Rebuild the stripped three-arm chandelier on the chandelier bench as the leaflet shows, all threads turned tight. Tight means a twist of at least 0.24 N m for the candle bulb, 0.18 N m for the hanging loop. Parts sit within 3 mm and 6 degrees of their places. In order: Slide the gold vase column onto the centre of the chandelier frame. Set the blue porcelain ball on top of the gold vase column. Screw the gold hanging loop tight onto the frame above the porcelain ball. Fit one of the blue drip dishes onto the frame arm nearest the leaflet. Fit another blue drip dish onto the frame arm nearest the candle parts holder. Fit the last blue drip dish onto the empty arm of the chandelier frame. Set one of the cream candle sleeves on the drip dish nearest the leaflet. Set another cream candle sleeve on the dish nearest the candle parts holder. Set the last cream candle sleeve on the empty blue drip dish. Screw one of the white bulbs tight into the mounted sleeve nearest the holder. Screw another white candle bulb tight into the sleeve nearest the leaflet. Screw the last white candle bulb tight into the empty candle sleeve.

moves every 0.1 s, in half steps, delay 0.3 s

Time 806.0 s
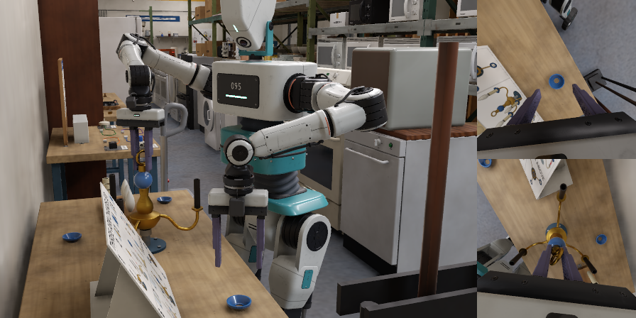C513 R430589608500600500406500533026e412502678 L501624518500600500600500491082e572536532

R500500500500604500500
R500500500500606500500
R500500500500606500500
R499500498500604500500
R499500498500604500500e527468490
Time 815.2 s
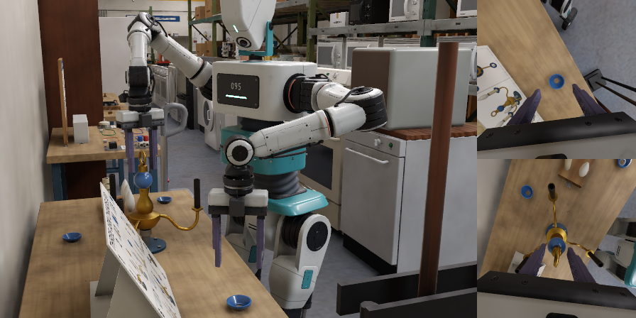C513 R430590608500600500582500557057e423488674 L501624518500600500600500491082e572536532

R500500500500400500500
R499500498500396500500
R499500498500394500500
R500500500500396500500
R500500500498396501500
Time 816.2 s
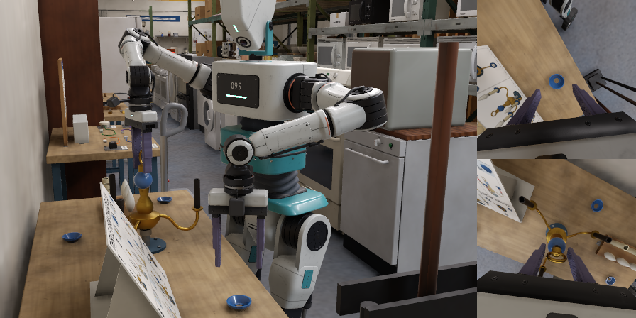C513 R430590607500600500436500577057e414499677 L501624518500600500600500491082e572536532

R500500500500396500500e493518500
R500500500500396500500
R500502500500394500500
R500500500500394500500
R500500500500396500500e494514499
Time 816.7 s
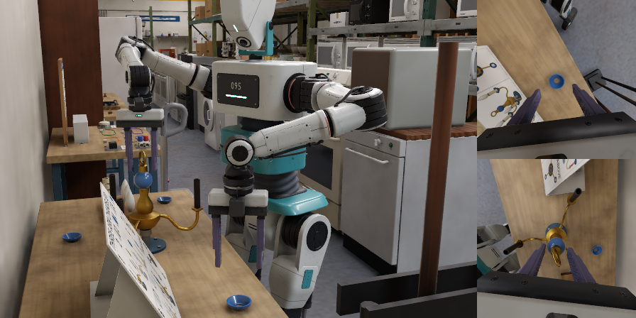C513 R430590607500600500401500488057e410506678 L501624518500600500600500491082e572536532

R500500500500404500460
R500500500500440500500
hold
hold
R500500500500500500500
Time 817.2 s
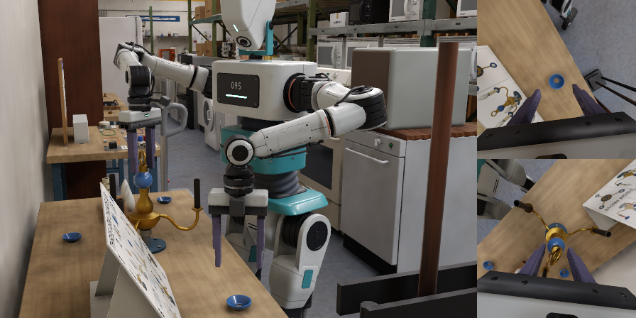C513 R430590608500600500451500413057e408511679 L501624518500600500600500491082e572536532

hold
hold
hold
R499500498500508500500
R499500498500546500500
R499500498500584500500
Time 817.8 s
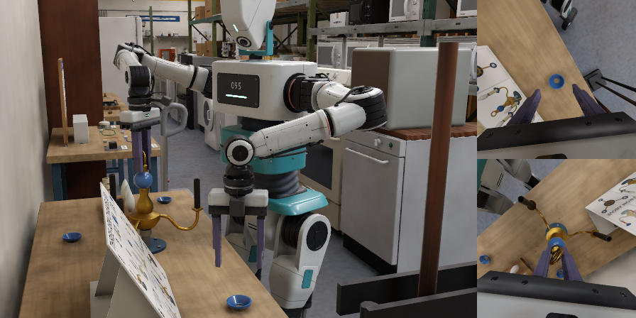C513 R430590608500600500455500411026e408511679 L501624518500600500600500491082e572536532

R499500498500602500500e509480496
R499500498500606500500
R499500498500606500500
R499500498500606500500e511478495
R499502498500606500500
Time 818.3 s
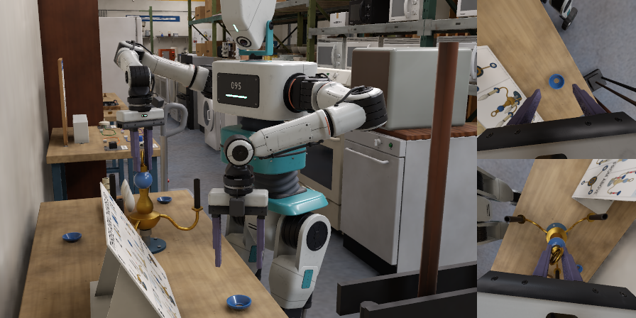C513 R430590608500600500416500446026e409509678 L501624518500600500600500491082e572536532

R499502498500606500500
R499502498500606500500
R499502498500606500500e515474494
R499502498500606500500
R499502498500606500500
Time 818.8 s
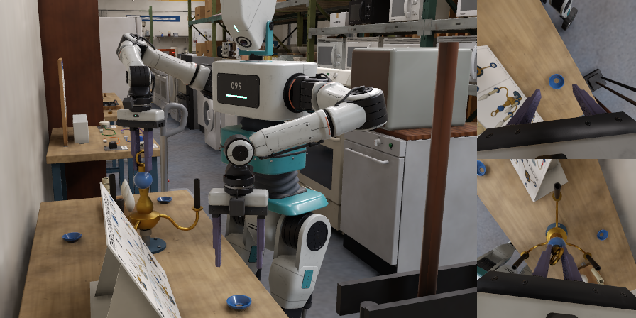C513 R430590608500600500410500543026e411503678 L501624518500600500600500491082e572536532

R499502498500606500500
R499502498500606500500
R499502498500606500500e523470491
R499502498500606500500
R499502498500606500500
